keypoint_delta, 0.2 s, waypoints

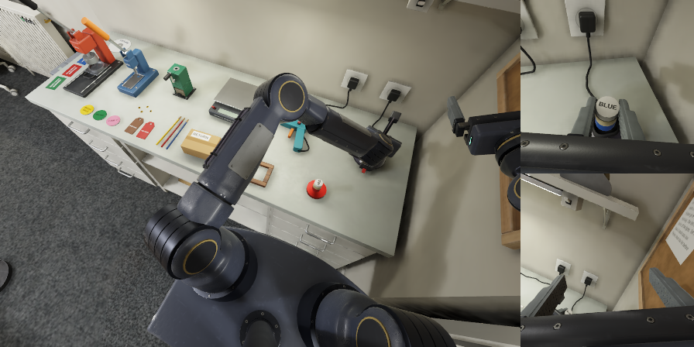R 420 302 318, 26 18 95, 89 -42 -17, 110. L 425 646 497, 53 56 64, 77 0 -64, 28. Camera 778, 0 88 48, 100 0 0

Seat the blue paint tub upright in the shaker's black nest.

R500500500500500500500500500 L500505500497500504504500498
